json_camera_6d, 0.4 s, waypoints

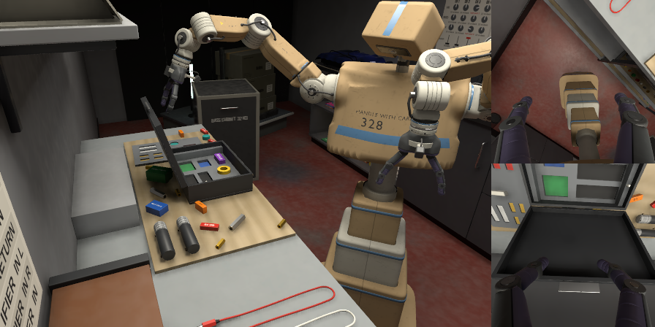R -280 -203 1236, -37 89 26, 39 41 -83, 77, tips 0 -47 146, 0 46 147. L 427 55 910, 1 90 44, -92 -16 35, 126, tips 0 75 146, 0 -74 147. Base. Camera 686, -1 -90 -45
{"right": {"position": [-0.280, -0.203, 1.236], "rotation": [0.844, 0.207, 0.494, 0.385, 0.407, -0.828], "gripper": 0.077, "thumb": [0.000, -0.047, 0.146], "index": [0.000, 0.046, 0.147]}, "left": {"position": [0.427, 0.055, 0.910], "rotation": [-0.383, 0.414, -0.826, -0.924, -0.163, 0.347], "gripper": 0.126, "thumb": [0.000, 0.075, 0.146], "index": [0.000, -0.074, 0.147]}, "base": [0.000, 0.000, 0.000]}

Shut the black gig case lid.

{"right": {"position": [-0.317, -0.229, 1.188], "rotation": [0.803, 0.295, 0.518, 0.386, 0.405, -0.829], "gripper": 0.077, "thumb": [0.000, -0.047, 0.146], "index": [0.000, 0.047, 0.147]}, "left": {"position": [0.427, 0.055, 0.910], "rotation": [-0.383, 0.415, -0.825, -0.924, -0.164, 0.346], "gripper": 0.126, "thumb": [0.000, 0.075, 0.146], "index": [0.000, -0.074, 0.147]}, "base": [0.000, 0.000, 0.000]}
